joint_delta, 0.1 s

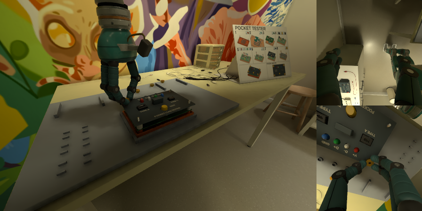R joints 100 58 -75 114 -94 82 140, 444 -110 75, -1 3 -100, -48 88 3, 9, tips 0 -15 145, 12 11 147, -12 11 146. L joints 67 131 -28 95 -55 105 -85, 338 506 386, 0 0 -100, 0 -100 0, 126, tips 0 75 145, 12 -74 147, -12 -74 147. Torso joints 397. Base. Head -31 31. Camera 175 -47 206, 73 -44 -51, -52 -86 0

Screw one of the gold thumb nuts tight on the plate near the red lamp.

R504504495504500495612491t500501499i500500500m500500500 L500500500501500500500500 B500500500 E501500
